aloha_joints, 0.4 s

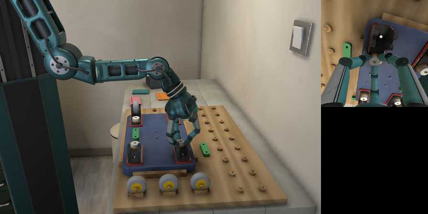R joints -57 13 79 -12 -54 -160, 336 359 878, 0 0 -100, -75 -66 0, 23, tips 0 -20 153, 17 10 153, -17 10 153. Torso joints 827. Base. Camera 922 -137 1323, -75 53 -40, 59 81 -1
[-0.992, 0.225, 1.376, -0.215, -0.935, -2.798, 0.16, 0.000, -0.020, 0.153, 0.017, 0.010, 0.153, -0.017, 0.010, 0.153, 0.827, 0.000, 0.000, 0.000]

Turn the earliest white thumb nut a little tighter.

[-0.992, 0.220, 1.375, -0.216, -0.931, -2.795, 0.03, 0.000, 0.007, 0.138, -0.014, -0.008, 0.130, 0.015, -0.009, 0.129, 0.827, 0.000, 0.000, 0.000]
